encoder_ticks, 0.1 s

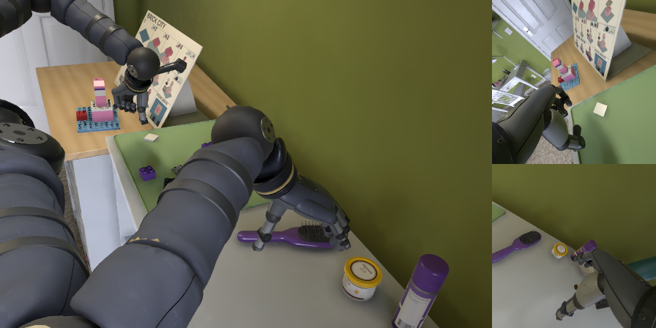R joints 67 109 -56 135 -108 73 -119, 370 -449 1051, 0 0 -100, 88 -48 0, 96, tips 15 -12 123, 21 106 124, 4 106 125, -13 107 122, -28 104 102. L joints 103 28 -114 107 80 -104 155, 495 189 936, 1 0 -100, -18 -98 0, 26, tips 16 -19 107, 16 -76 107, 6 -44 75, -10 -40 66, -21 -39 60. Torso joints 676. Base. Camera -37 -701 1492, 62 56 -56, 71 -70 9
2809,3292,1411,3582,821,2880,689,96,15,-12,123,21,106,124,4,106,125,-13,107,122,-28,104,102,3219,2369,751,3260,2961,870,3815,26,16,-19,107,16,-76,107,6,-44,75,-10,-40,66,-21,-39,60,676,0,0,2048

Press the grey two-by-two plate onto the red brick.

2809,3292,1412,3581,823,2880,688,96,15,-12,123,21,106,124,4,106,125,-13,107,122,-28,104,102,3217,2253,745,3183,3026,878,3864,26,16,-18,107,16,-76,107,6,-44,74,-10,-40,66,-21,-40,60,676,0,0,2048
